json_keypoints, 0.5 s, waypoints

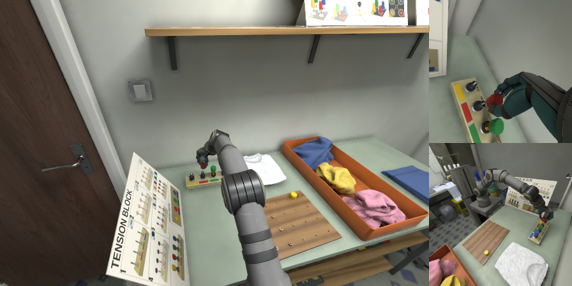R 670 12 923, 0 0 -100, 93 37 -1, 21, tips 13 22 104, 20 56 105, 6 56 105. Base. Camera 26 135 1482, 80 -22 -56, -27 -96 0
{"arm": {"points": [670.4, 12.7, 1043.0, 650.7, 4.4, 923.1, 689.0, 19.9, 922.9], "thumb": [12.8, 21.8, 104.3], "index": [20.3, 55.7, 105.3], "middle": [5.6, 55.7, 105.4]}, "base": [0.0, 0.0, 0.000]}

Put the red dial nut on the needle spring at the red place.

{"arm": {"points": [672.0, 16.7, 1019.1, 659.9, 11.1, 899.1, 684.9, 21.4, 899.1], "thumb": [13.3, 33.0, 101.4], "index": [19.7, 51.2, 104.1], "middle": [5.4, 49.6, 103.3]}}
